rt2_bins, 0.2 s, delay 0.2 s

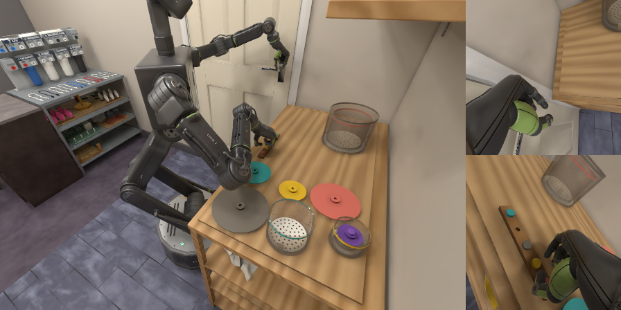R 403 -80 41, 3 2 -100, 100 -1 3, 15, tips 17 26 106, 17 68 107, 6 44 74, -10 40 66, -21 39 60. L 564 363 259, -17 0 -99, -99 0 17, 3, tips 15 -33 124, 16 -60 126, 7 -43 74, -10 -40 66, -21 -39 60. Base. Camera 190 -873 635, 6 78 -62, 99 -10 -3

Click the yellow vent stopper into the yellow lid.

0 131 130 125 129 127 130 216 128 128 128 128 128 128 128 128 128 128 128 128 128 128 128 128 128 128 128 128 128 245 128 128 128 128 128 128 128 128 128 128 128 128 128 128 128 128 128 128
